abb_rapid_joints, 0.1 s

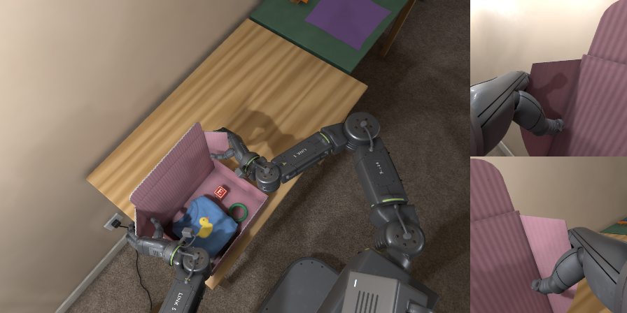R joints 87 48 -91 118 7 -78 150, 623 -152 203, 80 41 -43, 56 -78 28, 49, tips 12 9 104, 18 71 105, 3 70 105, -11 71 102, -23 73 92. L joints 113 40 -121 117 16 -79 171, 624 149 203, 82 -36 -43, -51 -81 -28, 43, tips 13 -13 104, 17 -68 105, 3 -69 105, -10 -68 102, -23 -70 92. Torso joints 563. Base. Camera 275 125 1116, 27 -29 -92, -78 -62 -4
T_ROB_R: MoveAbsJ [87.4,48.0,-90.7,118.1,7.1,-78.2,149.7], vmax, fine, tool0;
T_ROB_R: g_MoveTo 49.3;
T_ROB_R: Set_thumb [12.3,8.7,104.3];
T_ROB_R: Set_index [18.0,71.3,105.1];
T_ROB_R: Set_middle [3.2,69.9,105.4];
T_ROB_R: Set_ring [-10.9,70.6,102.3];
T_ROB_R: Set_little [-23.1,72.7,92.1];
T_ROB_L: MoveAbsJ [112.6,39.9,-120.8,117.0,15.8,-79.4,170.7], vmax, fine, tool0;
T_ROB_L: g_MoveTo 42.5;
T_ROB_L: Set_thumb [12.8,-13.4,104.1];
T_ROB_L: Set_index [17.3,-68.2,105.0];
T_ROB_L: Set_middle [3.4,-68.9,105.1];
T_ROB_L: Set_ring [-10.3,-68.0,102.0];
T_ROB_L: Set_little [-23.4,-70.0,91.9];
Set_torso [562.9];
Set_base [0.0,0.0,0.0];

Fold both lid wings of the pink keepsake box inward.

T_ROB_R: MoveAbsJ [87.3,47.6,-90.9,118.4,6.7,-78.4,149.5], vmax, fine, tool0;
T_ROB_R: g_MoveTo 53.7;
T_ROB_R: Set_thumb [12.3,7.7,104.3];
T_ROB_R: Set_index [17.0,73.3,105.1];
T_ROB_R: Set_middle [3.2,70.9,105.4];
T_ROB_R: Set_ring [-9.9,70.6,102.3];
T_ROB_R: Set_little [-23.1,75.7,91.1];
T_ROB_L: MoveAbsJ [111.1,40.8,-119.0,118.0,14.5,-78.6,168.8], vmax, fine, tool0;
T_ROB_L: g_MoveTo 49.2;
T_ROB_L: Set_thumb [12.8,-8.4,104.1];
T_ROB_L: Set_index [18.3,-71.2,105.0];
T_ROB_L: Set_middle [3.4,-70.9,105.1];
T_ROB_L: Set_ring [-10.4,-71.0,102.0];
T_ROB_L: Set_little [-23.4,-75.0,91.9];
Set_torso [563.8];
Set_base [0.1,-0.2,0.0];
